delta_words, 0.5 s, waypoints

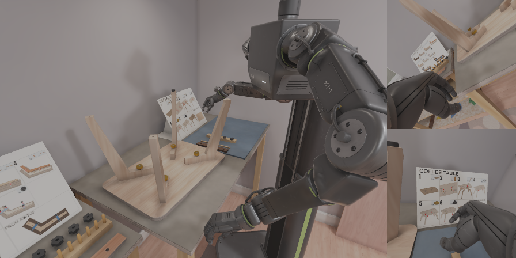R 70 393 1224, -46 86 -24, -47 0 88, 21, tips 13 16 104, 13 63 106, 5 36 62, -8 34 55, -18 33 50. L 63 543 449, -20 98 3, 95 20 -23, 13, tips 13 -27 104, 17 -52 106, 3 -52 105, -11 -52 102, -23 -54 92. Base. Camera 605, 0 39 92, 100 1 0

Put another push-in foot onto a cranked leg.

R right 103 down 141 away 10 tipnear 1 cw 23 tipleft 1 close 1t500500501m500500500r500500500l500501500 L right 0 open 1t500500500i500500500m500500501r500500500l500500500 B500500500
